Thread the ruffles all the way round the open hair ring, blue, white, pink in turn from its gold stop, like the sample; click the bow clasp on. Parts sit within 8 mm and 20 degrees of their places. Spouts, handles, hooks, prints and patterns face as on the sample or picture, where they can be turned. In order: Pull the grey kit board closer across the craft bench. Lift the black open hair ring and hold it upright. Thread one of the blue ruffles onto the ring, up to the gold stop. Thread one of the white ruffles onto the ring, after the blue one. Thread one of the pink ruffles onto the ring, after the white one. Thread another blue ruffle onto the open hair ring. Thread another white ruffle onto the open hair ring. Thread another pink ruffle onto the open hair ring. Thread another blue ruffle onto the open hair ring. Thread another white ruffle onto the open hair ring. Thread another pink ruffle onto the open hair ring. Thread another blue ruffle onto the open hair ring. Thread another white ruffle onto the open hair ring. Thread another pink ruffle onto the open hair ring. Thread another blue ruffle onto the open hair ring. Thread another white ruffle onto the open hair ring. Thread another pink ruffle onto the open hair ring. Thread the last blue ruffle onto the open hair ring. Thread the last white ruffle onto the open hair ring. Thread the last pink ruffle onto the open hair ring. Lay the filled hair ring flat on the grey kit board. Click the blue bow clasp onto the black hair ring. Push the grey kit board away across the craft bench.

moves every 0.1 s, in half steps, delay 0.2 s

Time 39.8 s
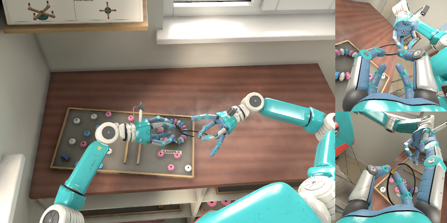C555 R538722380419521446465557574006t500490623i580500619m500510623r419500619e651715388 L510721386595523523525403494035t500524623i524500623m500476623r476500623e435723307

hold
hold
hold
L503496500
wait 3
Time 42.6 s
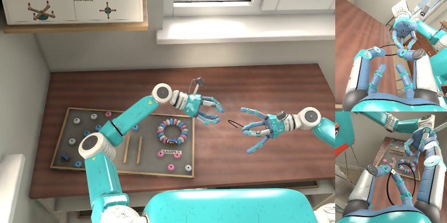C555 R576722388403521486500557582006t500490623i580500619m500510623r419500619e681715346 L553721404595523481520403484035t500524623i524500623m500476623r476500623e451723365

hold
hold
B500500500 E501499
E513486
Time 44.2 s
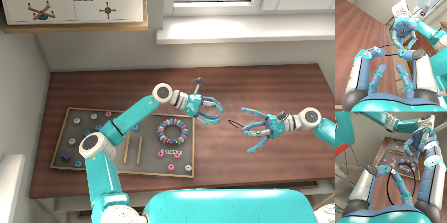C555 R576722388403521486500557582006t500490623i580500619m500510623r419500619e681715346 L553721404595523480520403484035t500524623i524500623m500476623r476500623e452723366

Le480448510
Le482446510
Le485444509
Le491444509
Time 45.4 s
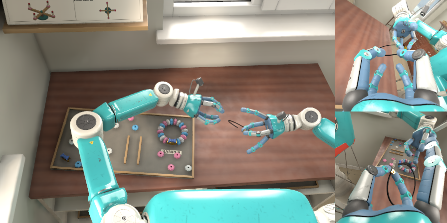C555 R576722388403521486500557582006t500490623i580500619m500510623r419500619e681715346 L553721404595523480520403484035t500524623i524500623m500476623r476500623e447699369

R497496497499500502500t500505497i499500501m500490494r501500501 L451488501508506512500t500497499i495500498m500505498r504500498
R476496495493498506500t500506497i497500502m500489494r503500502e483526512 L416494492510508520500t500500501i499500500m500501500r500500501e455450477
R450498494483496512500i496500502r504500502e465550523 L388508479513510528500t500497499i494500498m500505498r505500498e437442464
R419498493473494520500e436582534 L375514471516512532500t500500501i502500501m500498501r499500501
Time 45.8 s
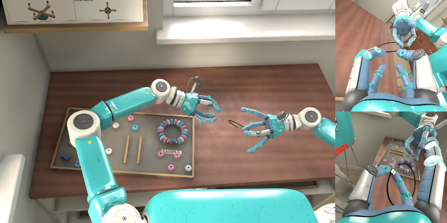C555 R575722388403520486500558582006t500490622i580500620m500510622r419500619e679718347 L546720404593529479525405480031t500523623i522500622m500478622r478500622e441693367

R395498493467492529500i497500501r503500501e414594537 L375518464515512534500i502500501m500498501
R385496491463492532500t500507496m500489494e398594534 L376520463515512534500
R383496490462492531500t500509496m500487493e386592522 L376520463516512532500t500501500
R382498489462492531500t500510494m500485491e375592508 L374522462516512532500r499500500
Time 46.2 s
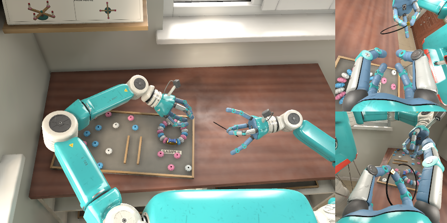C555 R557721386402499478484572567006t500490623i576500621m500509622r424500621e662736355 L519725398582553476544417467032t500523623i522500623m500477623r478500623e427682355

R386496489464494530500t500512493m500483489e369584492 L376522463516512532500
R408496490469494523500t500513492m500481488 L376522463515512534500
R435496492479496517500t500511494m500483490 L378520463515512534500
R467498496490498508500t500506497i499500500m500490495r501500501 L378520463515512534500
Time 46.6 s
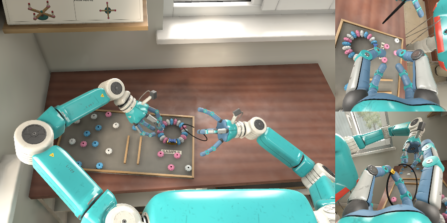C555 R532721385407471477464582544005t500491622i575500622m500509622r425500622e636753354 L491731390565573478559434453033t500523623i523500623m500477623r477500623e416676341

Rm500491495 L378522463516510532500
L377522461516510532500
Ri501500500 L377522461515512534500
L378524463515512534500
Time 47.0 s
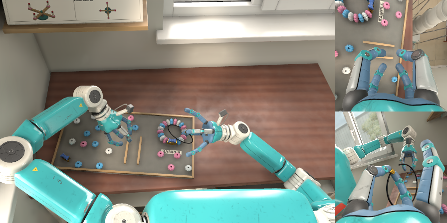C555 R526720384409464478458583537006t500490623i574500622m500509622r425500622e631755354 L468736384546587482567453443033t500523623i523500623m500477623r477500623e410674330

L382530465515512534500
L398544468515512534500
R499496497 L421558476515512534500
L447558486513510528500
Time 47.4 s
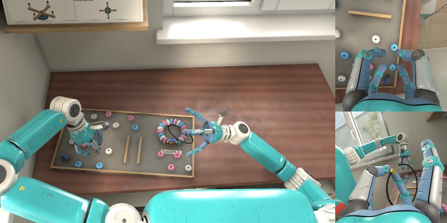C555 R526720384409465478459583537006t500490623i575500622m500509622r425500623e631755354 L437743375519598492570480431033t500523623i523500623m500477623r477500623e404673312

L470548493510506520500
L488526497507504510500
L499506497503502503500
hold
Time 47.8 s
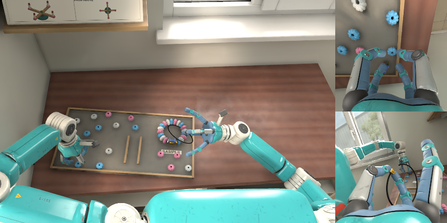C555 R526720384409465478459583537006t500490623i575500622m500509622r425500623e631755354 L427754373502600499568498426033t500523623i523500623m500477623r477500623e404674309

hold
L499504506t500504500i504500500m500496500r496500500
L497512512t500505500i506500500m500495500r494500500e504500520
L496522514m500495500r495500500
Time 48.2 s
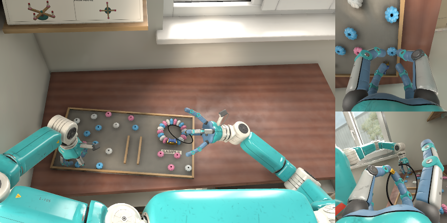C555 R526720384409465478459583537006t500490623i575500622m500509622r425500623e631755354 L427755372500600500567500426033t500523623i523500623m500477623r477500623e404675309

L499524511
L500530504
L500530500
L501520498
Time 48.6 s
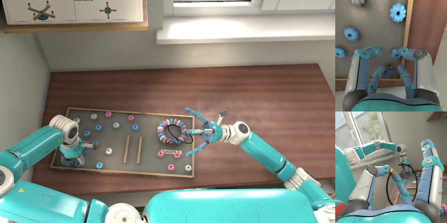C555 R526720384409465478459583537006t500490623i575500622m500509622r425500623e631755354 L426761375500600500567500426043t500528623i529500623m500472623r472500623e404676314

hold
R501498498
hold
hold
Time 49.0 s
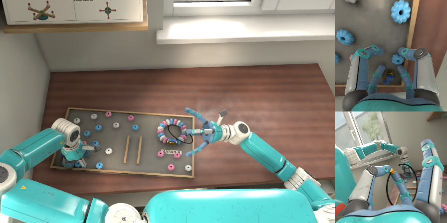C555 R526720384409465478459583537006t500490623i575500622m500509622r425500623e631755354 L426765375500600500567500426044t500528623i529500623m500471623r471500623e404677315

L498500499
Rt500507496m500491496r499500499 L498502499
L501502498
L501502498
L501504498
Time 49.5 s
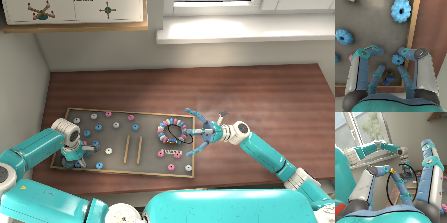C555 R526720384409465478459583537006t500491622i575500622m500510623r425500622e631755354 L426765375500600500567500426044t500528623i529500623m500471623r471500623e404677315

L501498498
hold
hold
hold
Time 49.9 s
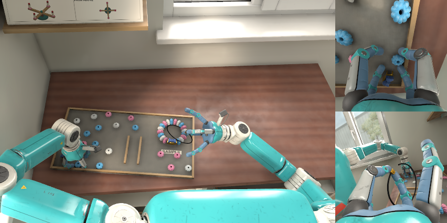C555 R526720384409465478459583537006t500491622i575500622m500510623r425500622e631755354 L426765375500600500567500426044t500528623i529500623m500471623r472500623e404677315

hold
Lt500501500
Lt500497500i496500500m500503500r503500501
L498496499t500495500i495500500m500505500r504500500
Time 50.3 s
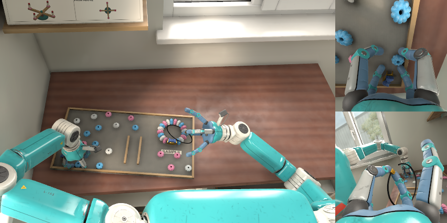C555 R526720384409465478459583537006t500491622i575500622m500510623r425500622e631755354 L426765375500600500567500426044t500528623i529500623m500471623r472500623e404677315

Lt500495500i495500500m500505500r505500500
L500496500t500499499i498500499m500502499r502500499
Lt500495499i493500498m500507498r508500498
L502496505t500492497i488500496m500512496r512500496
